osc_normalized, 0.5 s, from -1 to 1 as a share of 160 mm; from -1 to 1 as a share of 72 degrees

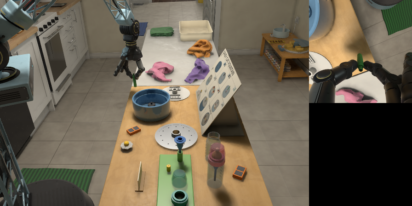R 679 231 120, 0 -1 -100, -64 77 0, 10, tips 0 -18 175, 30 109 170, 0 16 177, -30 107 170. Base. Camera 317 -1201 804, 27 82 -51, 94 -34 -5

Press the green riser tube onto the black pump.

[0.059, -0.635, 0.299, 0.000, 0.000, 0.000, 1.00, 0.000, 0.000, 0.000, 0.000, 0.000, 0.000, 0.000, 0.000, 0.000, 0.000, -0.032, 0.019, 0.000, 0.000, 0.000]
